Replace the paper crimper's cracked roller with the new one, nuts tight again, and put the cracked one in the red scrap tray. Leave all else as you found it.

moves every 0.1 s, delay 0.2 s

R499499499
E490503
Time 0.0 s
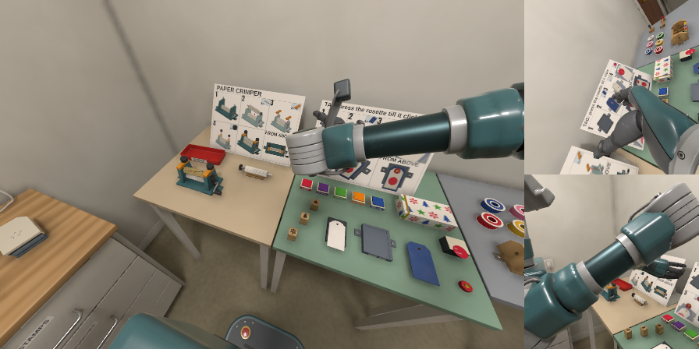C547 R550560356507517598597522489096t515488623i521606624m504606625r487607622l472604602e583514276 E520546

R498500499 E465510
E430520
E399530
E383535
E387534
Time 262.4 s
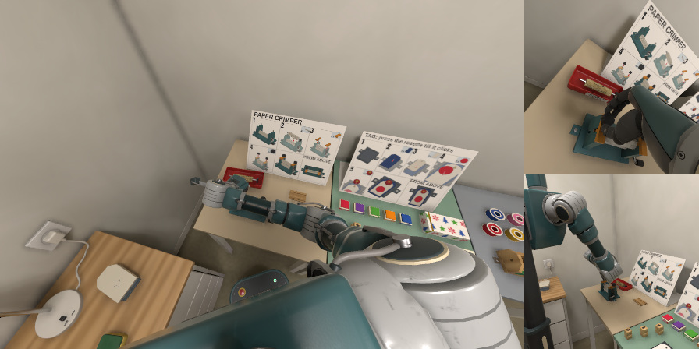C558 R473669335500600500544500590021t516527624i525563626m506564626r490542556l478542551e541628287 E483557

Rt500498500i500502500m500502500
Rt500495500i499508499m500506499r500499502l500499501
Rt500497500i499507499r500499504l501497503
Ri499504500m500503500l501498505
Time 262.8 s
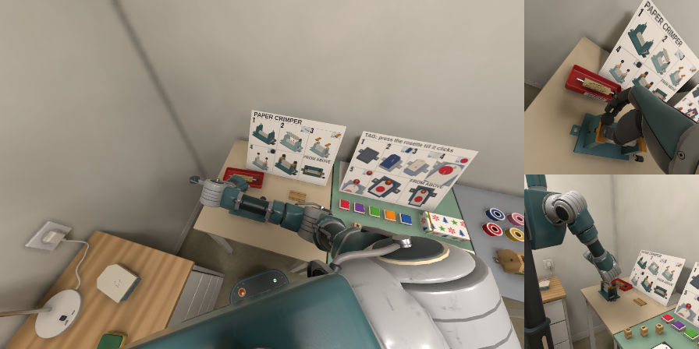C558 R472669335500600500546500589025t516526624i525566626m506566626r490542556l478542551e540628287 E483557

R500499499500498500500r500499506l500500504
R499499499500482500500i500499500l500499503
R499500499500462500500r500499504l500500502
R500500499500448500500r500500502l501500502e554482518
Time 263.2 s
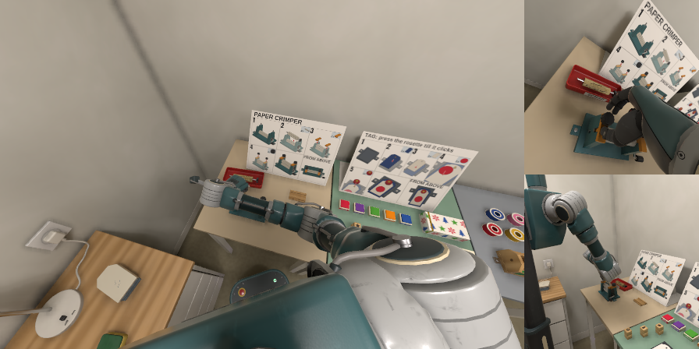C558 R472669335500600500546500589035t515522624i524573626m506571625r490541561l478539556e540628287 E483557

R501500499500443500500r500500502
R500499499500443500500l501500501
R499499498499443501500l500500501e544464525
R499499498499443501500
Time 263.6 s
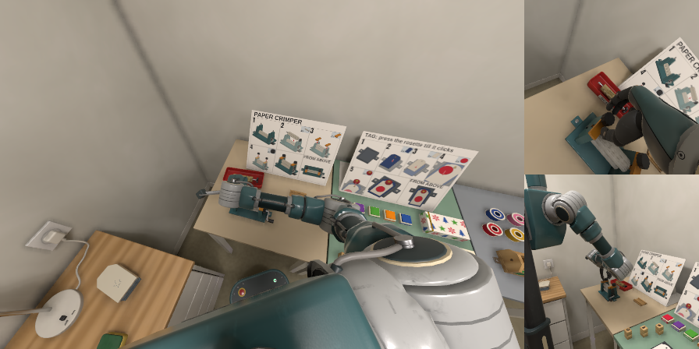C558 R472669335501600500496500600034t515522624i524572625m506571625r490540565l479539558e558622293 E483557

R500499499499443501500
R499499499499448501500
R499498500500455501500
R499498500500460501500
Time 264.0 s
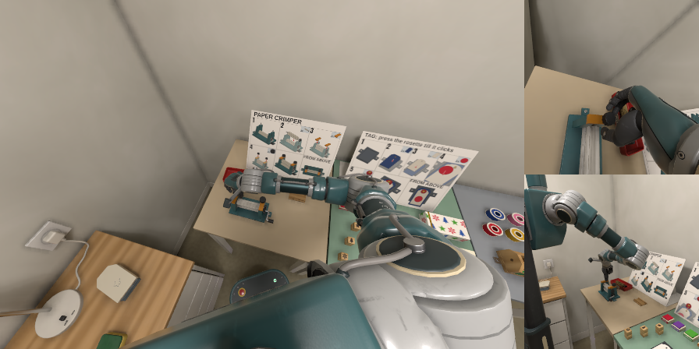C558 R472670335502600500420501560034t515522624i524572625m506571625r490540566l478539559e571607303 E483557

R500498500499462501500
R500498500499462501500e484481519
R499499499500462500500
R498498499500457500500
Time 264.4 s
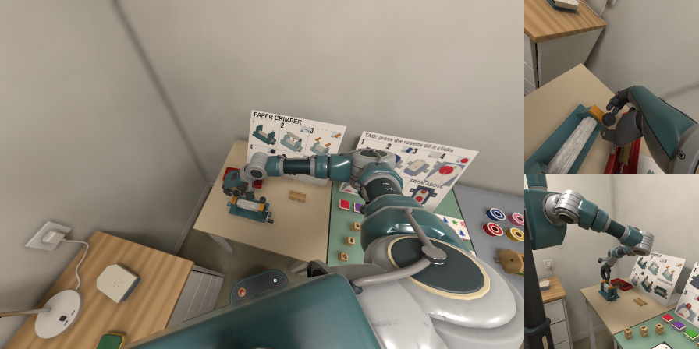C558 R472669335501600500400501505034t515522624i524572625m506571625r490540566l478539560e570594313 E483557

R498498498499451500500
R498498499499446500500
R498499499499444500500e447499511
R499499498499443500500
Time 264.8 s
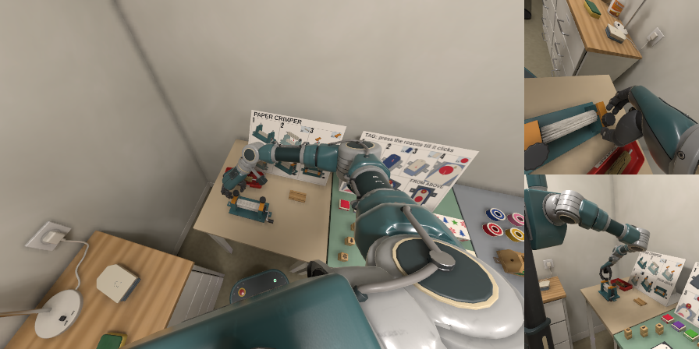C558 R472669335501600501414501448034t515522624i524572625m506571625r490540566l478539560e560593318 E483557

R499499498500443499500t500501500i500498500m500498500
R500499498500443499500t500505500i500495500m500495500e443491504
R500499499500444499500i500495500m500495500
R500499500500462499500t500504500i500495500m500495500
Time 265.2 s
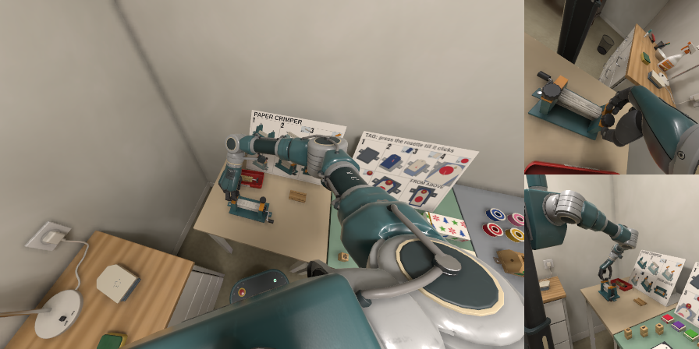C558 R472669334499600500475500403033t515522624i524571625m506571625r490540566l478539560e540592321 E483557

Rt499498500i500495500m500495500
R501500499501500499500t499498500i500495500m500495500
R501499499501506499500i500494500m500495500
R500500499501521499500t500506499i499498499m500498499
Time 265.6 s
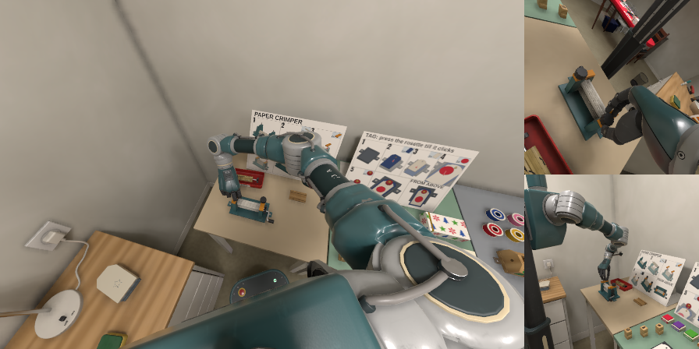C558 R472669334499600499527499404024t516525625i524565626m506564625r490540566l478539560e527590321 E483557

R499500500501539500500t501511498i499497499m500497498r500501498l500500498e530505501
R500500500500551500500t501515497i498495498m500495497r500500497l501500497
R500500499500554500500t501513497m500494497r500500497
R500500498500554500500i499492498m500492497r500500497l501501497e552506494
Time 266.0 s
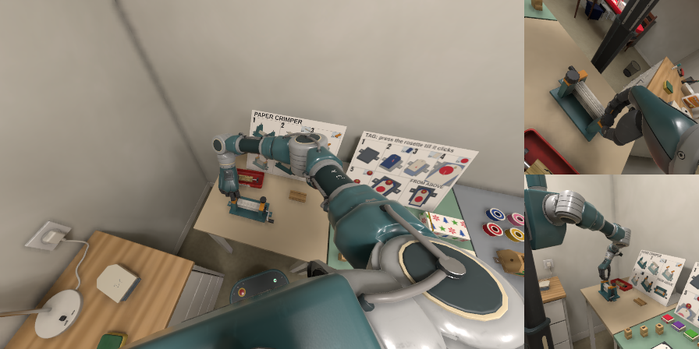C558 R472669335500600500500500400022t515526624i524563625m506562625r490540566l478539559e533591322 E483557

R500499499501554501500t502512497r500500497
R500500499501554501500t503512497i499493498r500500497l500500498
R500500499501554501500r500500497l500500498e544497490
R500500499500550500500
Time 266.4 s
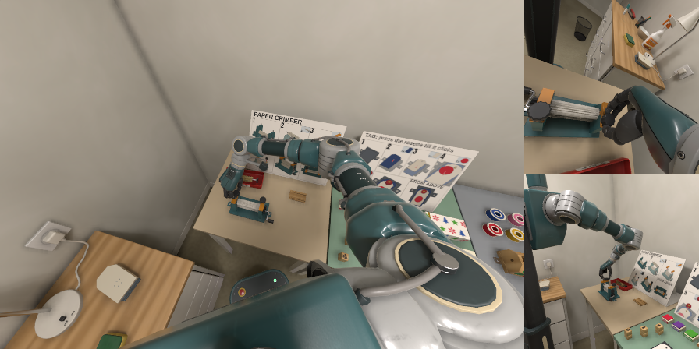C558 R472669335501600500433500426020t514527624i524562626m506563625r490540561l479540555e553593320 E483557

R500500498500545500500r500501497l500501498e528499490
R500500498500542501500e524517480
R499500497501542501500e520536467
R499500497501543500500r500501499l500501499e512548458
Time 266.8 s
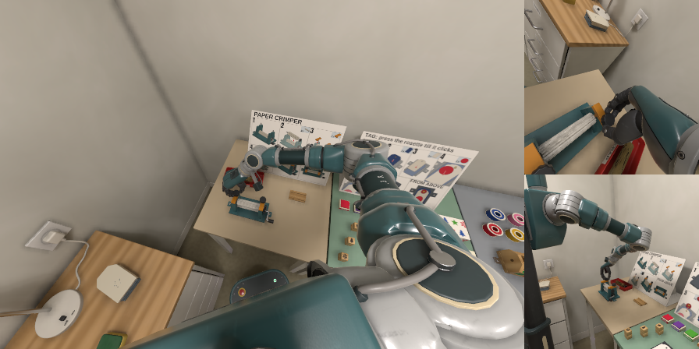C558 R472669335501600500401501486020t514527624i524562626m506563626r490540558l479540553e567592316 E483557

R500500498501547500500
R500500498501551500500
R500499498501553500500r499501499
R500499498501554500500
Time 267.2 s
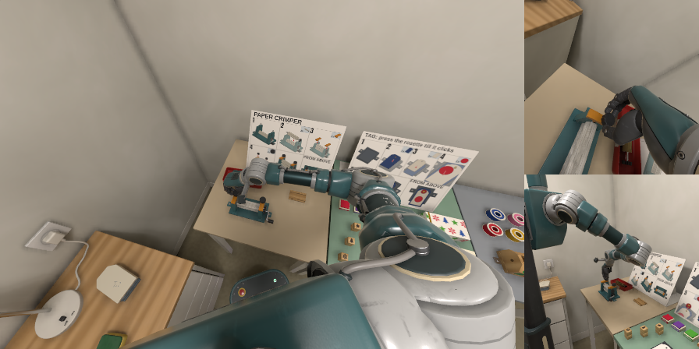C558 R471669335500600499407500536020t514527624i524562626m506563626r490541557l478541551e572608302 E483557

R500499498501552500500
R500499498501548499500
R500499498501544499500
R500499498501542499500t505511497m499491496r500501500e458516486
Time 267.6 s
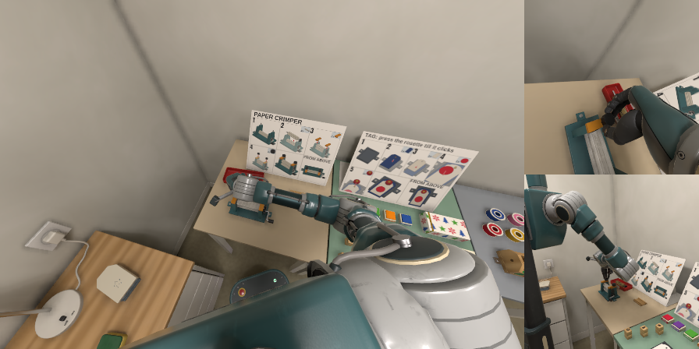C558 R472669335499600500462500592020t514528624i524563626m506564626r489542556l478542551e563623288 E483557

R500499497500531499500
R500499498500517499500
hold
Rt507511498i498492497
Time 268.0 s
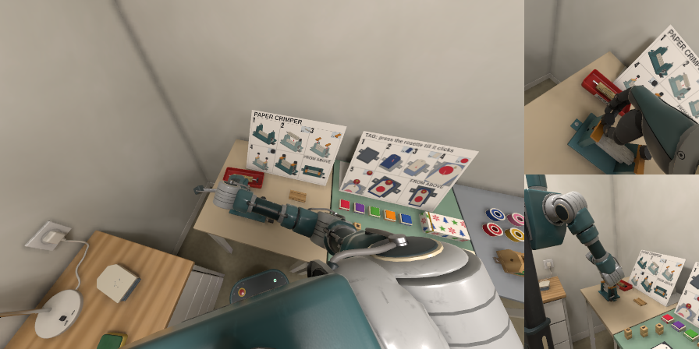C558 R472669335499600500515500599020t512528624i525563626m506564626r490543556l478542551e548630282 E483557

hold
hold
hold
R499498498500515499500t508511497
R499498498500527499500t506508498i498494498m500494497
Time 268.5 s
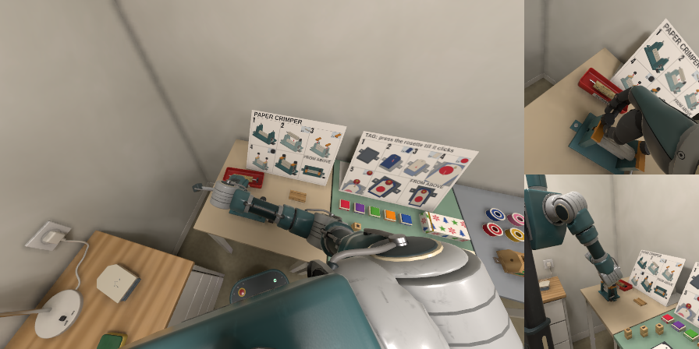C558 R472669335499600500519500598020t513528624i525563625m506563626r490543556l478542551e547630282 E483557

R498498497501524500500t502503499i499498499m500499499
R498499498501512500500t499500500i501500500m500502501
R499499498t499499500i500501500m500501500
Rt499498500i500501500m500502500
